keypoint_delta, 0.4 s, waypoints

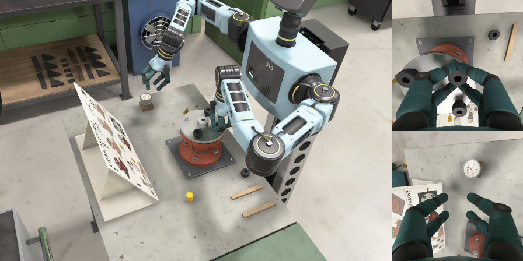R -118 903 1141, -36 93 -12, 81 37 45, 31, tips 18 -23 131, 19 23 131, -19 24 131, -19 -24 131. L 143 901 923, 0 100 0, 39 0 -92, 0, tips 20 7 129, 19 -8 130, -19 -8 129, -19 8 130. Base. Camera 1073, 5 71 70, 100 -6 0

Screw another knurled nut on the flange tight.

R499500500501500500502500500t500500500m500500500r500500500 L500500500532500501468500499t499513502i500488502m500487502r500513502 B500500500
